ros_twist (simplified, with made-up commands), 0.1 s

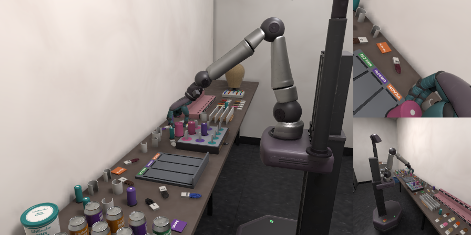R 524 85 178, 0 0 -100, 97 25 0, 33, tips 15 21 124, 24 70 126, 6 69 125, -10 43 56, -22 42 51. Base. Camera 104 1250 642, 33 -89 -33, -94 -34 -3

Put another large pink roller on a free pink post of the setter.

twist: {linear: {x: 0.020, y: -0.232, z: 0.018}, angular: {x: 0.00, y: 0.00, z: -0.13}}
gripper: {position: 0.018}
thumb: {thumb_x: 0.000, thumb_y: 0.000, thumb_z: 0.000}
index: {index_x: 0.000, index_y: 0.000, index_z: 0.000}
middle: {middle_x: 0.000, middle_y: 0.000, middle_z: 0.000}
ring: {ring_x: 0.000, ring_y: 0.000, ring_z: 0.000}
little: {little_x: 0.000, little_y: 0.000, little_z: 0.000}
cmd_vel: {linear: {x: 0.000, y: 0.000}, angular: {z: 0.00}}
